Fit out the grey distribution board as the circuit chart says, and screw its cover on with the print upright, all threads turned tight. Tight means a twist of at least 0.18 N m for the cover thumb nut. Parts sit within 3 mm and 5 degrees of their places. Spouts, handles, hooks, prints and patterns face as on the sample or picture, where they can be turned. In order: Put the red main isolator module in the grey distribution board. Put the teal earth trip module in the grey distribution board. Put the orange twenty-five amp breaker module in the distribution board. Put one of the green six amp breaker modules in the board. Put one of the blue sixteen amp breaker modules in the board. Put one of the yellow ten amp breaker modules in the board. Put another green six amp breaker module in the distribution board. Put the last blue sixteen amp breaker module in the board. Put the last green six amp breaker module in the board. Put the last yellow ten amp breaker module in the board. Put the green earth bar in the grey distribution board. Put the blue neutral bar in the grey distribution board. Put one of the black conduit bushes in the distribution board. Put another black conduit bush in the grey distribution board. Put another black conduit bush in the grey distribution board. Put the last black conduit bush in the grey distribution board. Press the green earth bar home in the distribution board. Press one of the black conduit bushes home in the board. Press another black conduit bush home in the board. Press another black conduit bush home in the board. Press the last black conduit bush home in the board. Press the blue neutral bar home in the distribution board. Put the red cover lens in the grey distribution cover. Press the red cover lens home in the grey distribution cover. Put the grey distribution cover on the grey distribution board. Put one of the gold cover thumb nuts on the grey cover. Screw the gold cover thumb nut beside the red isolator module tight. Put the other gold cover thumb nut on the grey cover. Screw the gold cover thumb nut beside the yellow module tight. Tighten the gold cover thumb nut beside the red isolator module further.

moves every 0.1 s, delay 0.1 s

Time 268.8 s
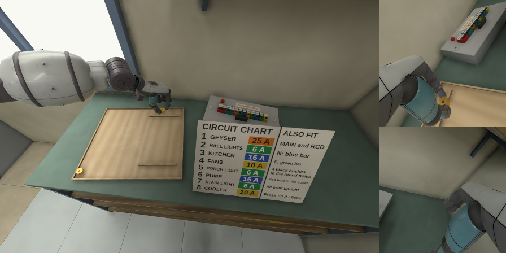C552 R643555305500600500556501583119t521486652i530630654m506630655e663512173 L474625372501600499429500430007t521462653i524423654m509444579e358545298 E503552

L549501516501470500500
L555500517501467500500e557515546
L557501518501465501500e568513548
L559500518501465501500e577514546
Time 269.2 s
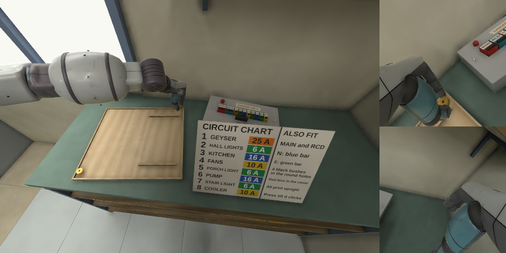C552 R643555305500600500556500583119t521486652i530630654m506630655e664512173 L494625378502600500465500406007t521462653i524423654m509444579e377551314 E503552

L559501517501465501500e583515541
L556505517501466502500e586514534
L552508516501468502500e585514526
L542512512501474502500e571515516
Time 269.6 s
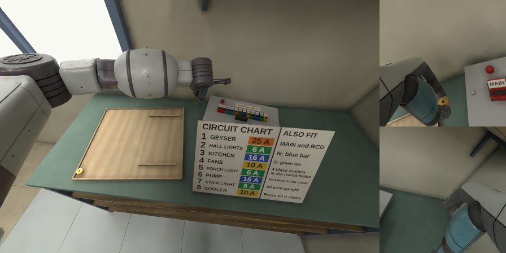C552 R643555305500600500556500583119t521486652i530630654m506630655e663512173 L519626386501600500516500401007t521462653i524423654m509444579e411557330 E503552

L530515507501482501500e552514508
L516512504501490501500
L505508501500496501500
L500504500
